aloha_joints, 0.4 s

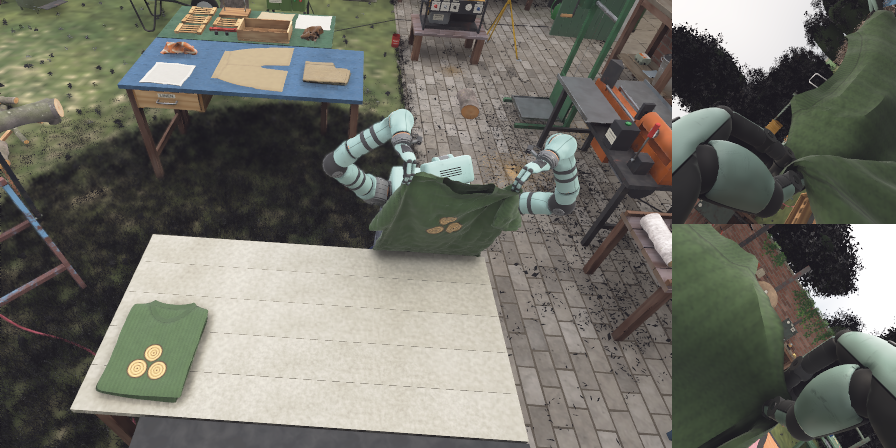R joints 169 74 -67 93 131 -124 84, 443 -171 513, 52 -5 -85, 84 23 50, 0, tips 14 38 102, 19 46 106, 5 43 104. L joints 139 79 -33 89 138 -102 52, 443 178 514, 41 -41 -82, -58 58 -58, 0, tips 17 -39 102, 19 -50 106, 5 -48 104. Torso joints 77. Base. Camera 1457 -371 1372, -69 -1 -73, -5 100 4
[2.424, 1.377, -0.576, 1.553, 2.416, -1.788, 0.910, 0.00, 0.017, -0.039, 0.102, 0.019, -0.050, 0.106, 0.005, -0.048, 0.104, 2.943, 1.283, -1.167, 1.629, 2.292, -2.167, 1.467, 0.00, 0.014, 0.038, 0.102, 0.019, 0.046, 0.106, 0.005, 0.043, 0.104, 0.077, 0.000, 0.000, 0.000]

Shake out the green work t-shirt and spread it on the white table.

[2.381, 1.375, -0.566, 1.561, 2.390, -1.755, 0.881, 0.00, 0.019, -0.069, 0.081, 0.016, -0.023, 0.091, 0.004, -0.037, 0.098, 2.869, 1.284, -1.108, 1.648, 2.255, -2.168, 1.468, 0.00, 0.018, 0.070, 0.081, 0.016, 0.018, 0.089, 0.004, 0.032, 0.097, 0.076, 0.000, 0.000, 0.000]
